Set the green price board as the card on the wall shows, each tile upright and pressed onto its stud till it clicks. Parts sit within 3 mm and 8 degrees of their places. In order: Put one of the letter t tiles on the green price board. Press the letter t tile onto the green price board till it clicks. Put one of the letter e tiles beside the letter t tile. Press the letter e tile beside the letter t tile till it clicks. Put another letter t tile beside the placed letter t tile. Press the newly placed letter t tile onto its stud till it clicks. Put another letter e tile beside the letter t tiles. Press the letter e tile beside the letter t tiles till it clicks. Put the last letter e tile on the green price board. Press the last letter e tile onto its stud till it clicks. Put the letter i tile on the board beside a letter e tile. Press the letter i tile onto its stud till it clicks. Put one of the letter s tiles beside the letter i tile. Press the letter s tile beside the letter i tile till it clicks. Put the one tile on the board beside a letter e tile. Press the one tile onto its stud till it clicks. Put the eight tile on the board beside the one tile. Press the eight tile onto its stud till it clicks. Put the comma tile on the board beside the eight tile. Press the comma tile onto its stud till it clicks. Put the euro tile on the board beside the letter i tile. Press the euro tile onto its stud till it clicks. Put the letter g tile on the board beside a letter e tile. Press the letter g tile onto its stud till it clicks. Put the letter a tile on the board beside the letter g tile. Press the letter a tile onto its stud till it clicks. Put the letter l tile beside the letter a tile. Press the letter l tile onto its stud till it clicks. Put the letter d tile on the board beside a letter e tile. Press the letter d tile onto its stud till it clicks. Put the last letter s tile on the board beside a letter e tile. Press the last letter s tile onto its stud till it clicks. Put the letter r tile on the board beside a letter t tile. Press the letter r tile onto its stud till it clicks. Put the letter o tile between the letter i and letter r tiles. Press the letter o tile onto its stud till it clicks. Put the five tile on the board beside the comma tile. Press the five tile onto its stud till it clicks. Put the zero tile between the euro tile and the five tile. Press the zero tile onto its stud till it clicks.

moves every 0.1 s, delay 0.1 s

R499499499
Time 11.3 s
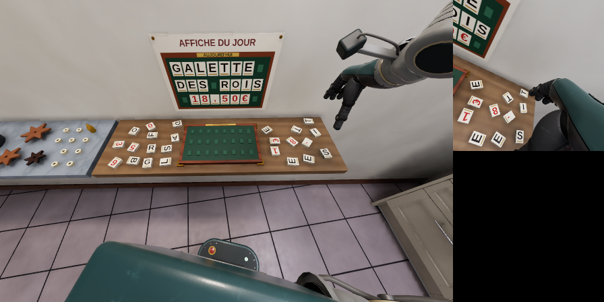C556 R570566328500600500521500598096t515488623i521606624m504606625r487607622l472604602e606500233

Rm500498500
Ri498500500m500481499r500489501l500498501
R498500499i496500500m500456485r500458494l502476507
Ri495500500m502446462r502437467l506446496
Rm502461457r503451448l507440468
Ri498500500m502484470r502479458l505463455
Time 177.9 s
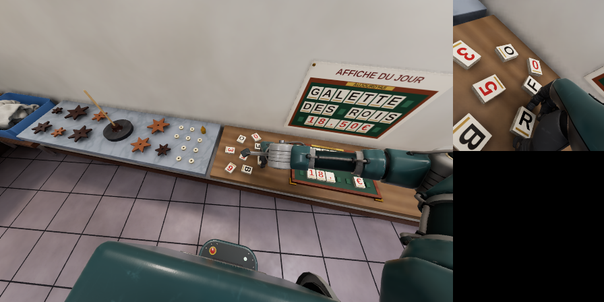C556 R541643337500600500511500599027t515518624i515576625m507544574r490540566l478539560e607565277

Rt501519496i502481496m500500498r500500498l501500498
Rt503531491i504470491m500500497r500500497
R499495500t503533489i504469489m500500497l501500497
R499486500t503530491i504472491m500500497r500500497
R505479499t502525494i504476494m500500497r500500497l500500498
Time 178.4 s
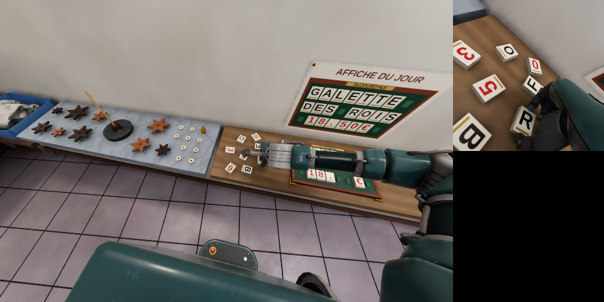C556 R541643337500600500511500599022t515521624i514572625m507544571r490540563l479539557e607564277

R516478497500501500500t501518496i503482496m500500497l500500498
R531480495t501513497i502487497m500500497r500500497l500500498e521483472
R546486493500502500500t501509498i501490498m500500497l500501498e525485461
R555491492500503500500t500507499i500493499m500500497r499501497l500501498e524489455
R558496492500503500500t500506499i500494499l500501498e522492452
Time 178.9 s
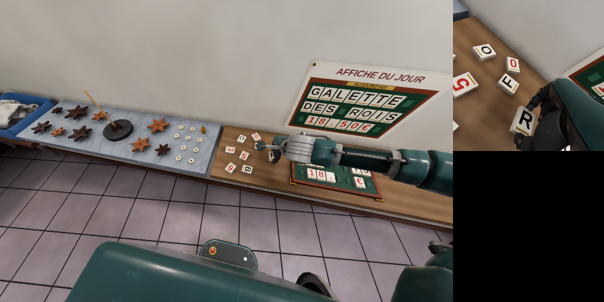C556 R557632335500600500514500599023t515521624i515573625m507544566r491540559l479540554e618556260

R559498492500502500500m500501499r499501499l500501499e518495452
R559500492500502500500t501506499r500502500e514497455
R559500492500503499500t501508499i501493499e510498459
R558500492500503499500t501510499i501491499r500501499e507500463
R558502492500502500500t500511498i501490498m500500499l500500499e506499467
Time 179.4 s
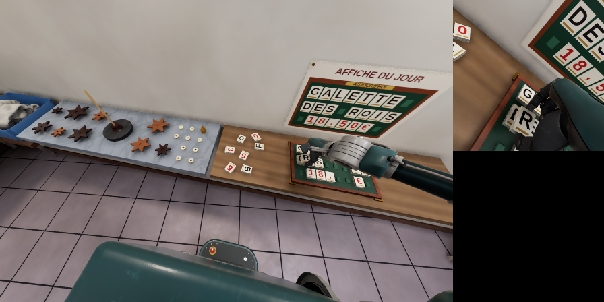C556 R590632330500600500519500598024t515520624i515573625m507545565r490542557l478541552e624554237

R558503492500502500500i501489498
R550504493500503499500t500508499i501491499m500500499r500501499
R537506494t500507499i501493499
R522505497t501506499i501494499m500500501r500500501l501500501
R509502498t500504499i500495499m500500502r500499502
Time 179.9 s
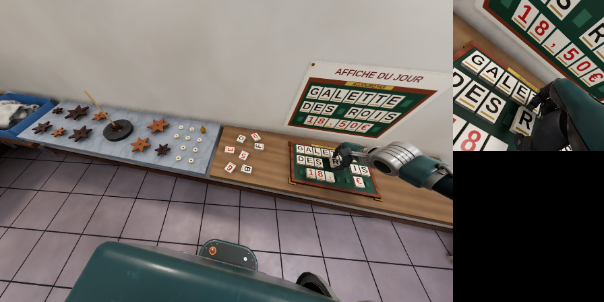C556 R616634327500600500522500598024t515520624i515573625m507545563r490543556l478541551e625555228

R500500499i500496500m500499503r500499503l501499502
Ri500495499m500499503l500499502
Rt500509499i501492499m500500501
Rt500508499m500500499r500500499l500501500
Rt501508499l500501499
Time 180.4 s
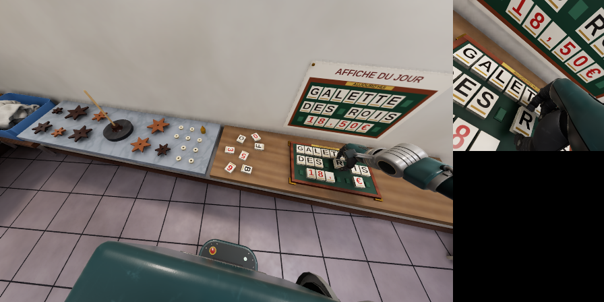C556 R617635327500600500522500598023t515520624i515573625m507544567r490542559l478540554e625555227

Rt501507499i501493499
R498499499t501505499i501494499
Rt500504499i501496499m500500501r500500501l501499501
Rt500503500m500500502
Rt500506499i500494499r500499502
R499500499t501511498i501489498r500500501
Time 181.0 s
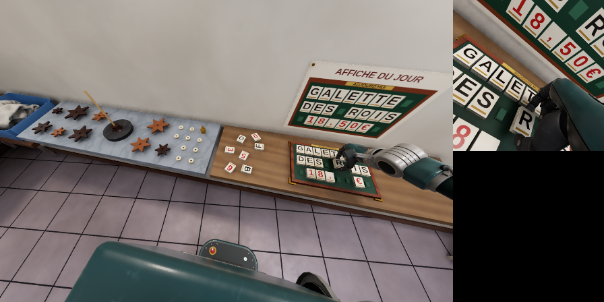C556 R617635327500600500522500598024t515520624i515573625m507544567r490542559l479540554e625555227

R499505499t501518497i502484497m500500499r500500499l500501499
R499510499500501501500t501517497m500500497r500501498l500501498
R499510499t501515497i502486497r500501497
R499508499500500500500t501509498i501490498r500500499
R499504499t500503500i500496500m500500501r500500501l500500501
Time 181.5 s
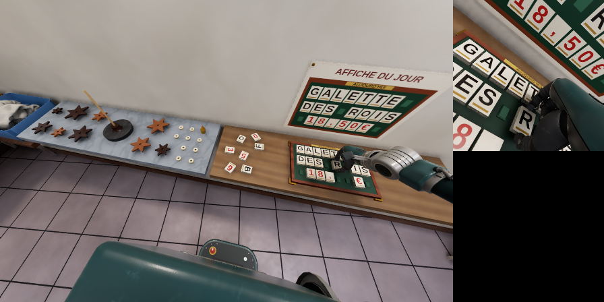C556 R617639327499600500523500597023t515521624i515573625m507544565r490542557l478541552e625556229

Rt500499500i500501500m500500502
Rt500499500r500500501
Rt500499500i500502500
Rt500498500i500502500
Ri500502500
hold
R498498499t500498500i500503500
R498491500t500497500i500505500m500500503r500500502l501499502
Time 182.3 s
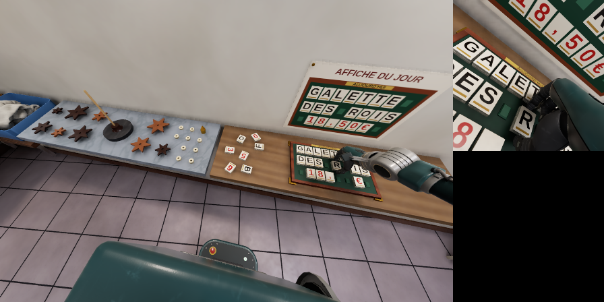C556 R617639327500600500523500597028t515517624i515576625m507544567r490542559l478541553e625556229

R499485501i500506500m500500505r499500503l501498503
R500486507504500499500i500503500m500500506r499501503l500499502
R501492513508500498500r500500502l500500502
R503496516510500498500i500498500r500500502l500500502
R503499515509500498500m499500501
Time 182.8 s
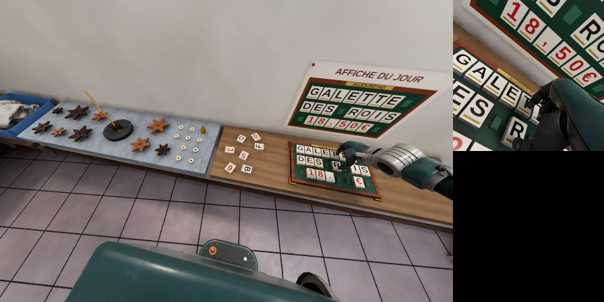C556 R619634332502600509523490597033t515515624i515580625m507544573r490542563l478540557e625556229

R500505508506500498500i500499500r500500502l500500502
R498511502r500499501
R498515498r500499501
R499520497r500499501
R500521497
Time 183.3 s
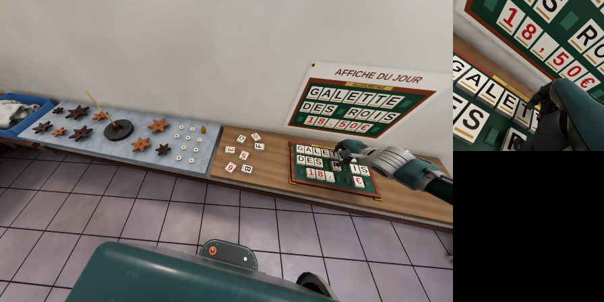C555 R619636336503599515522485596031t512516623i515579625m506544574r490541565l478540559e626557232

Rt504498501r500499501
hold
Rt506495502
R502516499t507495503e500503502
R503503500t508495503e501497497
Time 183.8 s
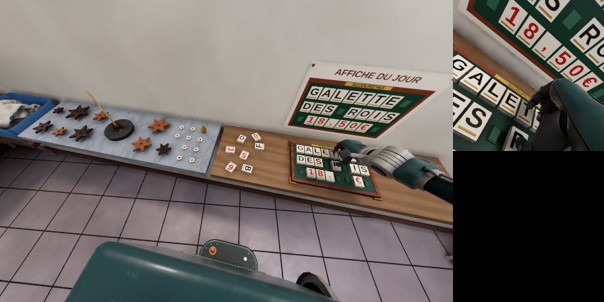C555 R619636336503599513522486597030t512517623i515579625m506544574r490540566l478540559e626556233

R501489501t508494503
R490487504502501500500t507494501
R475489507501502500500t500499500
R458495511499503499500t497502499
R447497515499504500500t496503499
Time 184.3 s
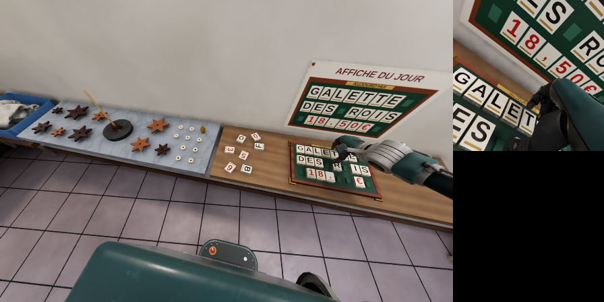C556 R609632338503599512525487596034t518512625i515579625m506544574r490540566l478540559e624555235

R442498518498505501500e492501542
R442499519498505500500e489500546
R441498519498505500500e485504548
R441499517498505501500e481503549
R441499517498505501500
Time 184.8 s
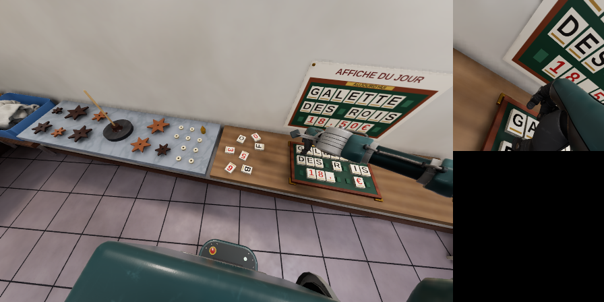C556 R578632348503600508534491594032t515514625i515579625m506544574r490540566l478540559e618557260

R441499518498505501500
R441500518497505501500e467506549
R441500519498504500500e462504548
R441500519498504500500e459505544
R442501518498505501500e456507540
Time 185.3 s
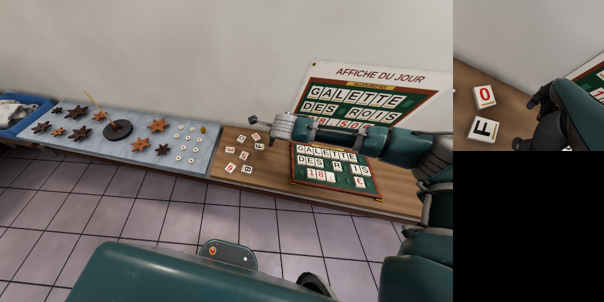C556 R547632359502600504542496591032t515514625i515579625m506544574r490540566l478540559e599560286

R442505517498505501500e453509536
R445510516498504501500e452512531
R455514514499503501500e459514522
R469516509499502501500e469514514
R484511504
